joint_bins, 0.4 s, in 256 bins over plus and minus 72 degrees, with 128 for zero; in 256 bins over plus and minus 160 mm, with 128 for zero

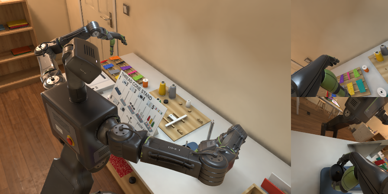R joints 92 71 -107 82 126 -92 -119, 373 -404 84, -1 0 -100, -58 81 0, 53, tips 15 10 124, 24 78 125, 6 78 125, -10 43 55, -22 42 51. L joints 100 73 -77 104 71 -66 33, 543 370 330, 26 0 -96, -96 1 -26, 96, tips 15 12 123, 21 -106 124, 4 -106 125, -13 -107 122, -28 -104 102. Torso joints 449. Base. Camera -338 -675 1008, 58 53 -61, 69 -72 2

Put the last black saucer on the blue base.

118 125 127 123 127 136 122 101 128 128 128 128 128 128 128 128 128 128 128 128 128 128 128 128 128 128 128 128 128 128 255 128 128 128 128 128 128 128 128 128 128 128 128 128 128 128 128 128 128 128
